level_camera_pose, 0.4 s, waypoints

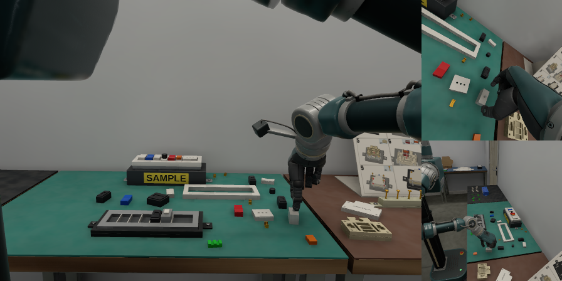R 197 255 628, -1 100 -1, 19 1 98, 33, tips 15 14 124, 15 80 125, 7 43 74, -10 40 66, -22 38 59. Base. Camera 309, 0 19 98, 100 -2 0
R549564407499600499519501598033t500500500i500500500m500500500r500500500l500500500 B500500500

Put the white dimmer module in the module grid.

R549574407499600499519501598034i500500501
